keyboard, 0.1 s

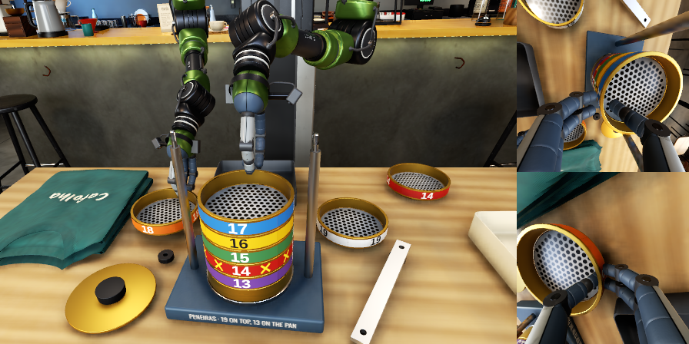R -204 440 710, -8 96 -26, 29 28 92, 0, tips 0 -8 144, 12 6 145, -12 6 146. L -21 269 525, -3 98 -21, -12 -21 -97, 17, tips 0 18 146, 12 -17 147, -12 -17 146. Base. Camera 485, -1 48 88, 100 3 0

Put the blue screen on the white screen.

R> f3 L> f5 x8 thumb 0 -2 0 index 0 2 0 middle 0 2 0
